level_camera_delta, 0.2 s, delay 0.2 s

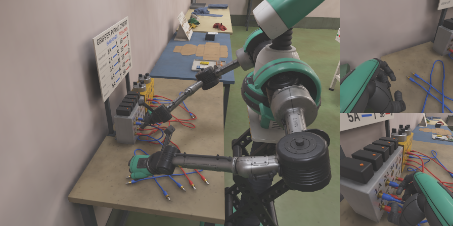R -139 708 1038, -57 81 13, 12 -7 99, 9, tips 18 30 107, 18 65 108, 6 44 74, -10 40 69, -21 39 59. L -85 638 655, 10 87 49, 98 1 -21, 13, tips 18 -27 106, 17 -67 108, 6 -43 74, -10 -40 66, -22 -39 59. Base. Camera 818, 0 53 85, 100 0 0

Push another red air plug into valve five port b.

R552467471488470494504t499497500i499502500m500500500r500500498l500500500 L501500500500500500501t500500500i500500500m500500500r500500500l500500500 B500500500
